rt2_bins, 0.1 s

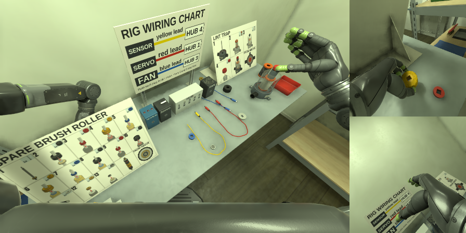R 411 -298 438, 46 89 0, 82 -42 39, 96, tips 15 -12 123, 21 106 124, 4 106 125, -13 107 122, -28 104 102. L 355 437 67, -8 42 -90, 99 17 0, 30, tips 15 -15 125, 15 -77 125, 6 -44 64, -10 -41 57, -22 -41 51. Base. Head 0 54. Camera 65 0 622, 58 0 -81, 0 -100 0

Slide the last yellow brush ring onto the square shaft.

0 128 128 128 128 128 128 0 128 128 128 128 128 128 128 128 128 128 128 128 128 128 128 131 127 135 128 125 119 214 128 128 128 128 128 128 128 128 128 128 128 128 128 128 128 128 128 128 128 128
